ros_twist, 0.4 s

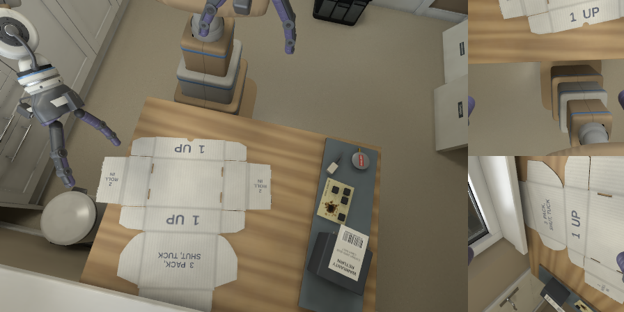R 626 -74 1064, 58 44 -68, -77 4 -63, 126, tips 0 -74 146, 0 74 147. L 401 189 1226, 1 0 -100, 0 -100 0, 126, tips 0 75 146, 0 -74 147. Base. Camera 703 215 1547, -28 -2 -96, -21 98 5

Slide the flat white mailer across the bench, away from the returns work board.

right_twist: {linear: {x: 0.119, y: -0.084, z: -0.032}, angular: {x: -0.32, y: -0.74, z: 0.06}}
right_gripper: {position: 0.126}
right_thumb: {thumb_x: 0.000, thumb_y: 0.000, thumb_z: 0.000}
right_index: {index_x: 0.000, index_y: 0.000, index_z: 0.000}
left_twist: {linear: {x: 0.000, y: 0.000, z: 0.000}, angular: {x: 0.00, y: 0.00, z: 0.00}}
left_gripper: {position: 0.126}
left_thumb: {thumb_x: 0.000, thumb_y: 0.000, thumb_z: 0.000}
left_index: {index_x: 0.000, index_y: 0.000, index_z: 0.000}
cmd_vel: {linear: {x: 0.000, y: 0.000}, angular: {z: 0.000}}
